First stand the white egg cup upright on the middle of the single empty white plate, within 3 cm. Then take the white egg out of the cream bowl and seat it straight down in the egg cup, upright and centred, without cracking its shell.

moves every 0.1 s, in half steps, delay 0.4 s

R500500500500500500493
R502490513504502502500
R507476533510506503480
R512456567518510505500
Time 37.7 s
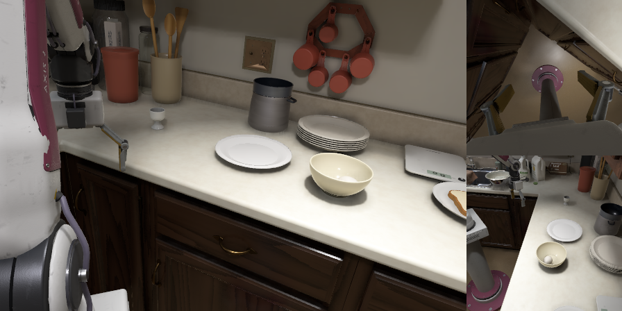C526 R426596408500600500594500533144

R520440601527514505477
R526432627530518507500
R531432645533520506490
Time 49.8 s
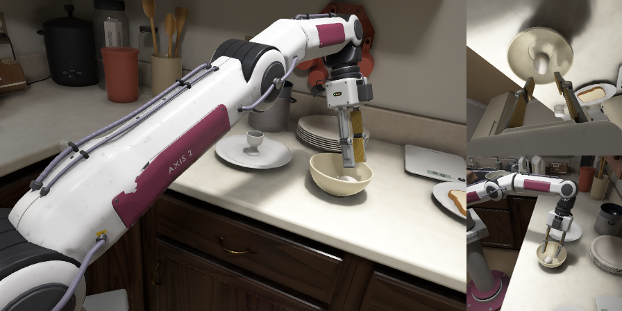C526 R578580418523592468569508572050

hold
R500508500
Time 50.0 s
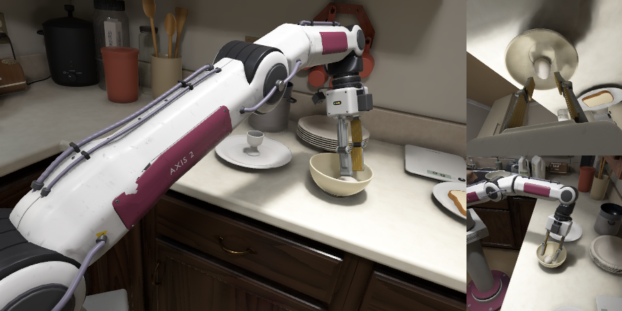C526 R577585417519593468572509569050

hold
hold
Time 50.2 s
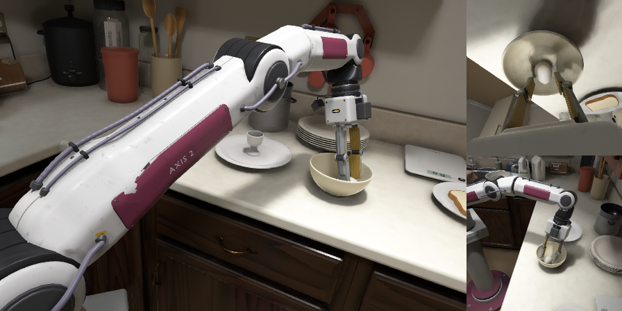C526 R577590416518593468572510569050

R500500500500500500489
hold
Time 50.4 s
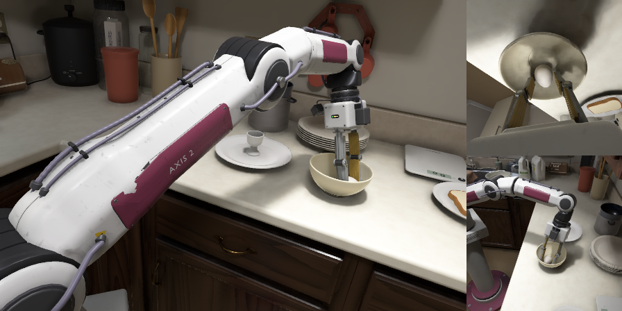C526 R577592416518593468572510569050

hold
hold
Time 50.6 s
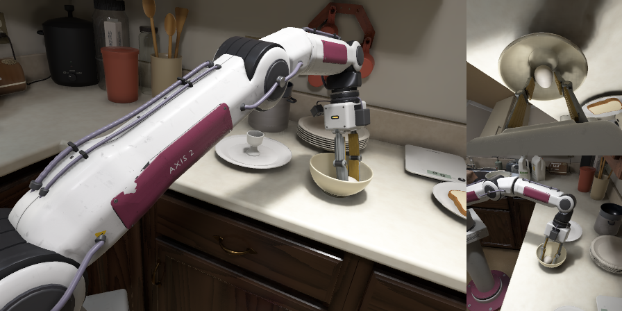C526 R577592416518593468572510569050

hold
hold
R500496500
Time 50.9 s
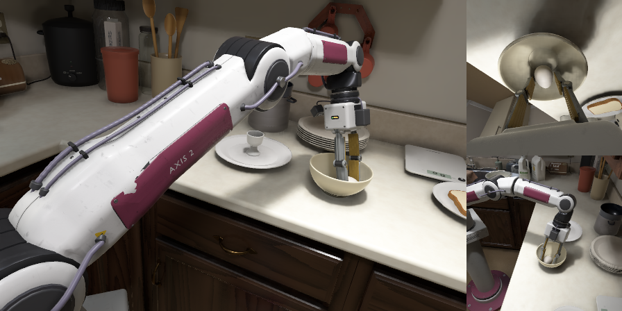C526 R577592416518593468572510569050

R500474500504500497496
R499446502505500494500
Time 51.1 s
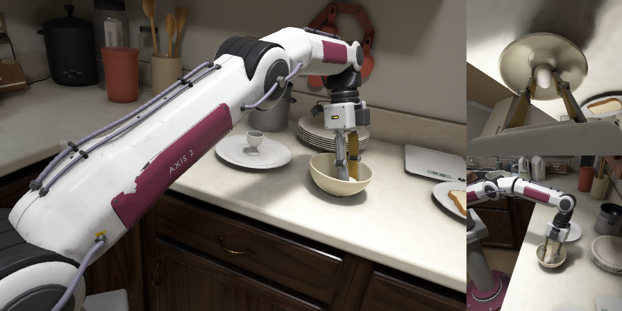C526 R577592416518593468572510569042

R491414509506498488500
R478398520501496480500
R450410539489488469500
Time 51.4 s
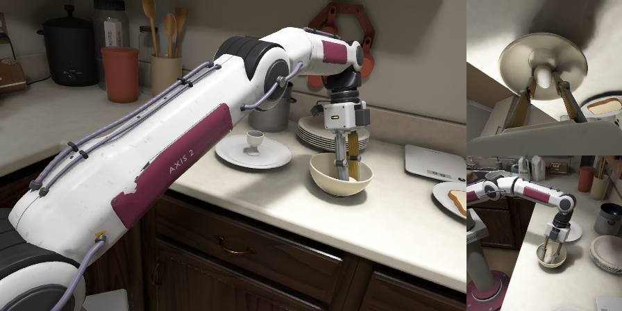C526 R577592416518593468572510569042

R424436559474482459500
R402464575463476449500
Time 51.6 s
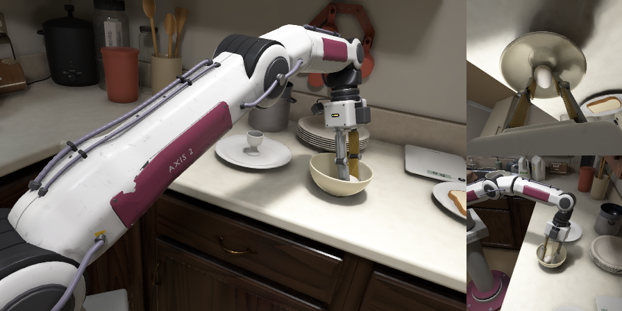C526 R577590416519593469572508569042

R393478584459472445500
R388482588461468441500
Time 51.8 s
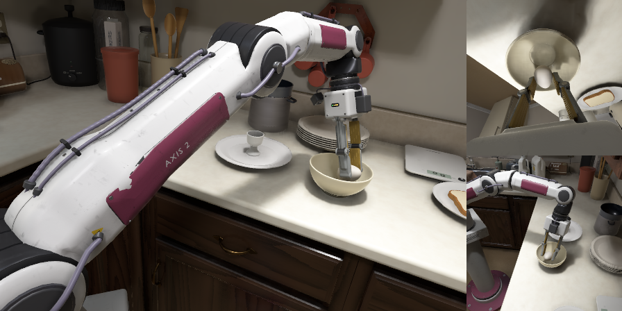C526 R576583416522593471572505569042

R387482590464464439500
R387484590467460438500
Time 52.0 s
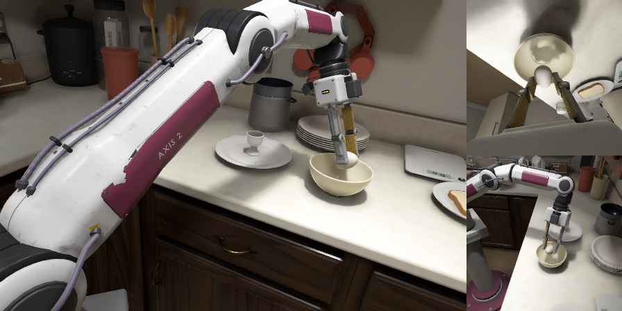C526 R572576420531589468570501572042

R387486592471456435500
R387488592473452436500
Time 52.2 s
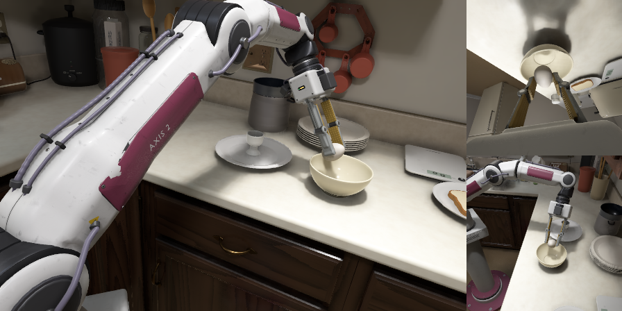C526 R564575426545580461565500576042

R386494594477450436500
R385502595478446439500
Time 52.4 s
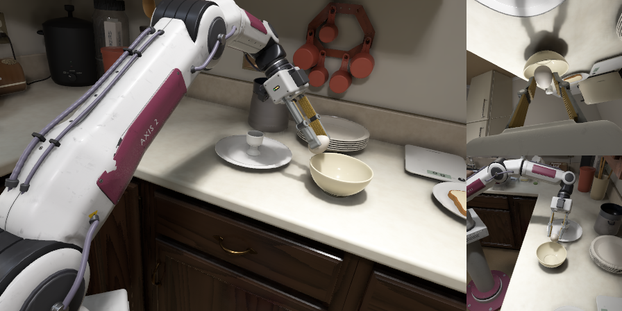C526 R556573432560568458558498581042

R388512593480444442500
R399520585483446450500
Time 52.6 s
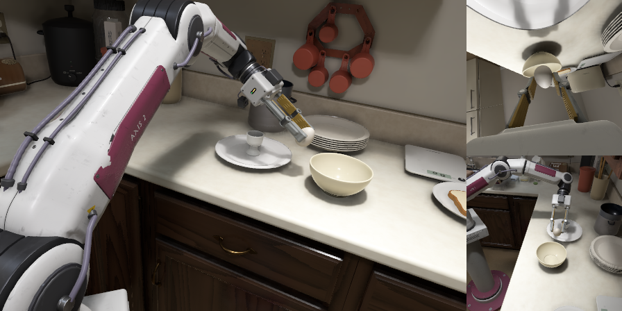C526 R548572439575554461549496587042

R414524570487454460500
R442520546492468473500
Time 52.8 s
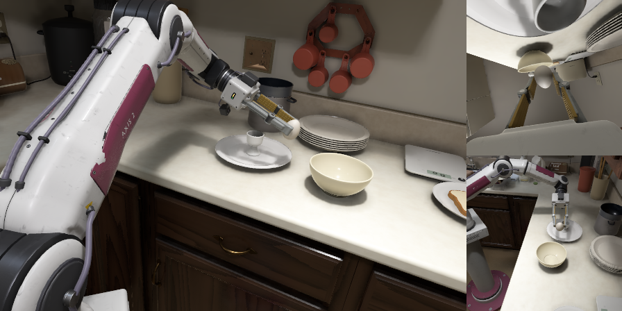C526 R539571446587538468537495593042

R466512525
R487506511
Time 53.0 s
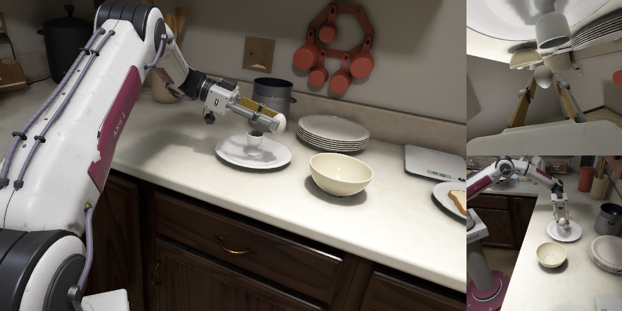C526 R531572453595522479523496597042

hold
hold
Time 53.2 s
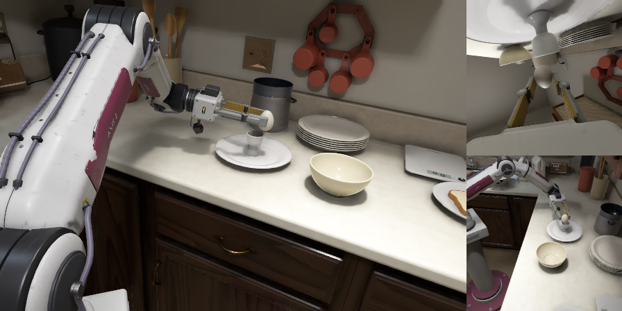C526 R524574459599510491509498600042

hold
hold
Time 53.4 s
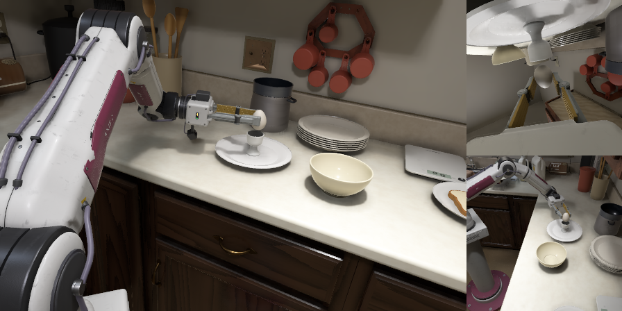C526 R520575462600504498502499600042

R501504498
R500510500
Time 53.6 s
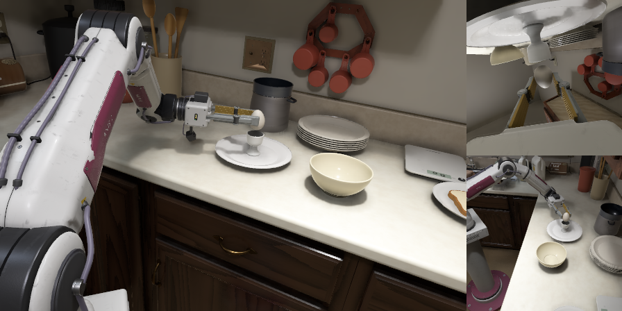C526 R520575462600503499501500600042

R500514500
R500516500
R500516500
R500516500
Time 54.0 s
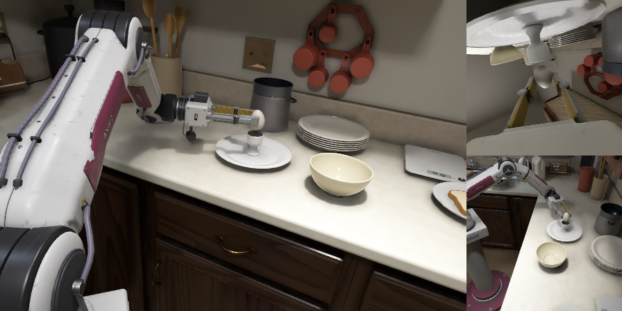C526 R520575462600503499501500600042

R500516500
R500516500
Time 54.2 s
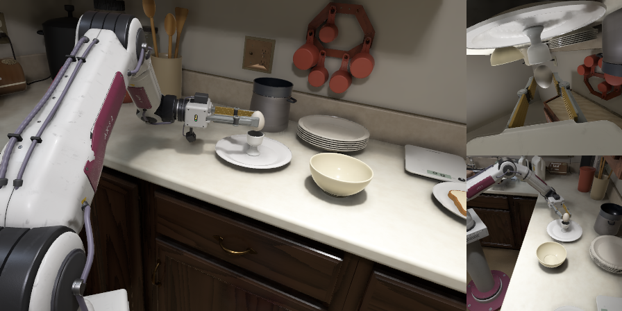C526 R520576462600503499501500600042

R500516500
R500518500
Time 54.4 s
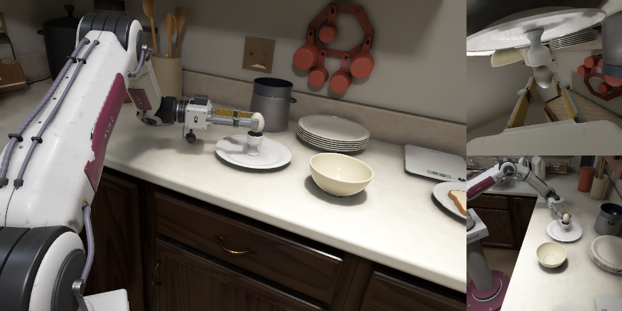C526 R520577462600503499501500600042

R500516500
R500516500
